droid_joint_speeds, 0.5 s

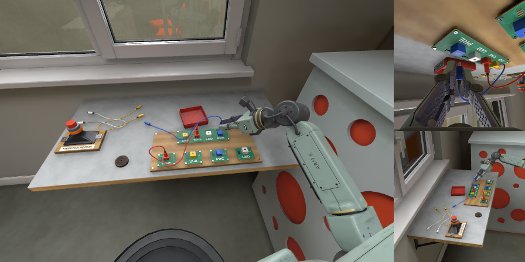R joints 115 74 -75 113 -72 68 -32, 613 -313 82, 68 36 -64, -44 90 4, 10. Torso joints 577. Camera 230 -31 528, 64 -27 -72, -39 -92 0

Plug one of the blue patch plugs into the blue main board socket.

[0.04, -0.12, 0.00, 0.00, 0.00, -0.02, -0.26, 1.00, 0.000]
